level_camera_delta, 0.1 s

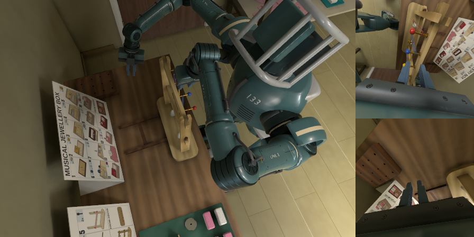R -233 951 705, -17 95 -26, 99 17 -1, 14. L 13 711 475, -25 95 19, -93 -18 -33, 25. Base. Camera 1097, -1 90 44, 100 2 0

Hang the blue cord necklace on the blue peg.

R500500500 L489479522500500500525
